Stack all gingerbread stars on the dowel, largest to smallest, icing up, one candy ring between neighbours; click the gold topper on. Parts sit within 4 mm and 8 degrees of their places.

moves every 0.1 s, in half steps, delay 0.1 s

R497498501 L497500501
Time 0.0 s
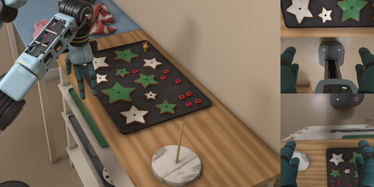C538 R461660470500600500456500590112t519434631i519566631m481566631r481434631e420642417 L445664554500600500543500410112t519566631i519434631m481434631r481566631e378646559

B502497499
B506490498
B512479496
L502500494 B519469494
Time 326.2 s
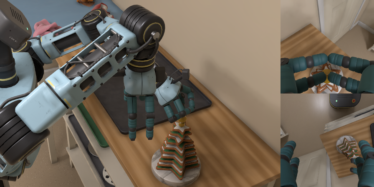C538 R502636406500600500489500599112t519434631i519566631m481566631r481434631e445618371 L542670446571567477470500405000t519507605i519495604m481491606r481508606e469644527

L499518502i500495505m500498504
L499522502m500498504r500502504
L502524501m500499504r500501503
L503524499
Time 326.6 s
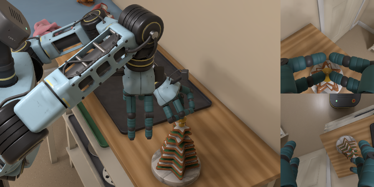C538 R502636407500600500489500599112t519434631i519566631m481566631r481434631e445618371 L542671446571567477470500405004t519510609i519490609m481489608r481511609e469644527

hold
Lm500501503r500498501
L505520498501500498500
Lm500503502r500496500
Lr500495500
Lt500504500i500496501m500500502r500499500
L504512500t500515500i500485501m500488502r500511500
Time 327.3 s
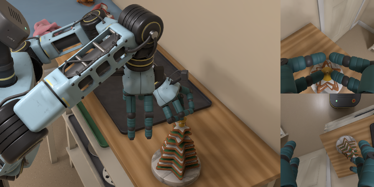C538 R502636407500600500489500599112t519434631i519566631m481566631r481434631e446618371 L541671446571567477470500405004t519510609i519490609m481487610r481514610e469644527

L504502500t500514500m500485501r500513499
L503504499i500489500m500485501r500513500
L497500501m500493499r500507499
L492512503m500500498r500501499
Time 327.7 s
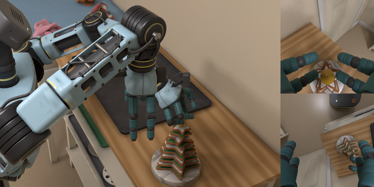C538 R503637406499600500489500599112t519434631i519566631m481566631r481434631e446618371 L543673446570567478470500405031t519524609i519477610m481475611r481524610e470645527

L495524502
L497528501
L499526502
L497518501m500501500
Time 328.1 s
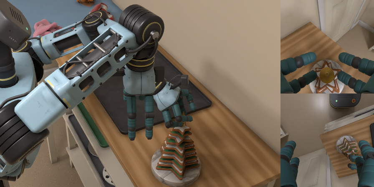C538 R502636406500600500489500599112t519434631i519566631m481566631r481434631e445618371 L542675446571567477470500405033t519525609i519475610m481475610r481525609e470646527

L497510503
hold
hold
hold
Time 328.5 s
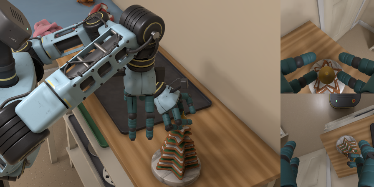C538 R502636406500600500489500599112t519434631i519566631m481566631r481434631e445618371 L542678446571567477470500405033t519525609i519475610m481475610r481525609e470646528

hold
Lt500495500i500504500m500504500r500495500
L497496501
Lt500495500m500505500r500495500
Lt500495500i500506500m500505500r500495500
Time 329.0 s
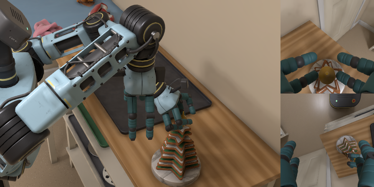C538 R502636406500600500489500599112t519434631i519566631m481566631r481434631e445618371 L542678446571567477470500405028t519521609i519478610m481478610r481522609e470646528

Lt500495500m500505500r500495500
Lt500495500i500506500m500505500r500495500
Lt500495500i500506500m500505500r500495500
Lt500495500i500506500m500505500r500495500
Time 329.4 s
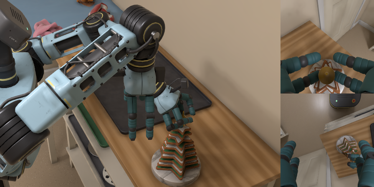C538 R502636406500600500489500599112t519434631i519566631m481566631r481434631e445618371 L542678446571567477470500405016t519516609i519483610m481483609r481517609e470646528

L497496503t500495500i500506499m500500499r500497500
Lt500499499i500502498m500503498r500498498
L499496502t500499498i500502497m500505496r500496496
Lt500499497i500503496m500508495r500494495
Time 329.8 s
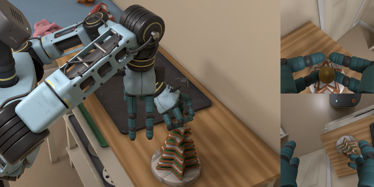C538 R502636406500600500489500599112t519434631i519566631m481566631r481434631e445618371 L542677446571567477470500405005t519510609i519489609m481484610r481514610e470646528

hold
hold
L497498503m500506496
L492498503t500503501i500497501m500503497r500497497
L475496509t500510503i500490504m500496500r500505500
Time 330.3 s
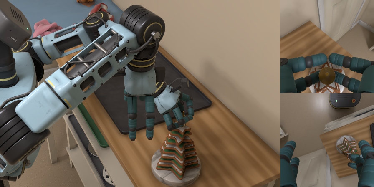C538 R502636406500600500489500599112t519434631i519566631m481566631r481434631e445618371 L542677446571567477470500405001t519510606i519492605m481486609r481514609e470646528

L450488516t500515504i500483505m500489501r500511501
L420478526t500514503i500484504m500488502r500512502e480472544
L400466533e472464551
L391456535m500495501e465460553
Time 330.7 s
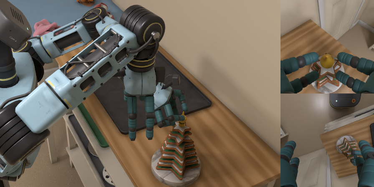C538 R502636406500600500489500599112t519434631i519566631m481566631r481434631e445618371 L535675448571566477469500405031t519524610i519477610m481476610r481524610e469644532

L391448535
L402450533
L418456527
L445472519
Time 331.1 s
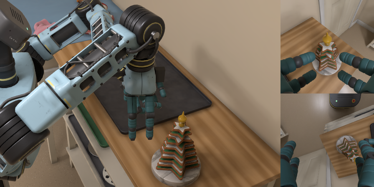C538 R502636406500600500489500599112t519434631i519566631m481566631r481434631e445618371 L518668454572566477469500405036t519526610i519474610m481474611r481526611e463638540

hold
L487494505
hold
hold
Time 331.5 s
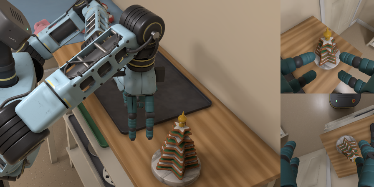C538 R502636406500600500489500599112t519434631i519566631m481566631r481434631e445618371 L514665455571566477470500405036t519526610i519474610m481474611r481526611e461636543

hold
hold
hold
L496498498
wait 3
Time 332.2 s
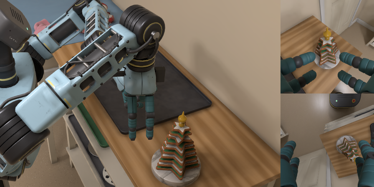C538 R502636407500600500489500599112t519434631i519566631m481566631r481434631e445618371 L513665455571567477470500405036t519526610i519474610m481474611r481526611e461636543

hold
hold
hold
hold
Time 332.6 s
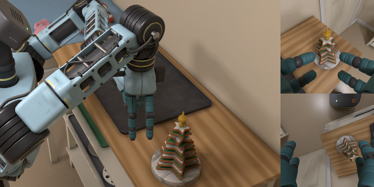C538 R502636407500600500489500599112t519434631i519566631m481566631r481434631e445618371 L513665455571567477470500405036t519526610i519474610m481474611r481526611e461636542

hold
hold
hold
hold
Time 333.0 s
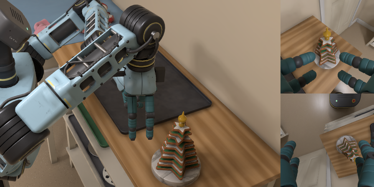C538 R502636406500600500489500599112t519434631i519566631m481566631r481434631e445618371 L513665455571567477470500405036t519526610i519474610m481474611r481526611e461636542

done
